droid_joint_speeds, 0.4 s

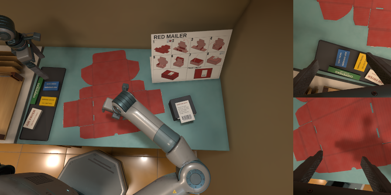R joints 101 38 -85 113 -69 79 -113, 518 -77 933, -6 33 -94, 14 -93 -33, 97. L joints 134 50 -120 99 118 -92 0, 563 344 1015, -1 0 -100, -67 -74 1, 120. Torso joints 541. Base. Camera 395 -320 1759, 31 15 -94, 44 -90 0

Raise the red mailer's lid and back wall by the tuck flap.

[-0.35, -0.33, 0.10, -0.52, 0.10, -0.07, -0.96, 0.73, -0.41, -0.51, 0.06, -0.81, 0.02, 0.08, -0.50, 0.18, -0.001, 0.000, 0.000, 0.000]
